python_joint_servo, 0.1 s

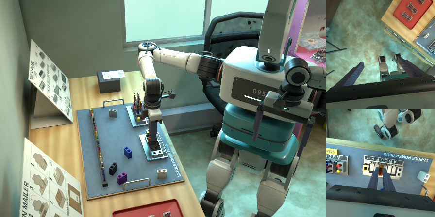R joints 121 98 -122 136 -93 93 84, 275 -375 65, -1 0 -100, 70 72 -1, 15. L joints 135 35 -98 106 -50 98 -109, 350 130 314, 0 0 -100, 0 -100 0, 128. Torso joints 311. Base. Camera 1253 233 1035, -71 -40 -58, -51 86 2
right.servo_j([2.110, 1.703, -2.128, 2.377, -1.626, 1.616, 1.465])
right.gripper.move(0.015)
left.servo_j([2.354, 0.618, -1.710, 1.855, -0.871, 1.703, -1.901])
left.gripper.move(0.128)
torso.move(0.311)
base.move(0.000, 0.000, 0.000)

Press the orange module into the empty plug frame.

right.servo_j([2.112, 1.703, -2.126, 2.371, -1.615, 1.618, 1.459])
right.gripper.move(0.030)
left.servo_j([2.354, 0.619, -1.710, 1.856, -0.871, 1.702, -1.900])
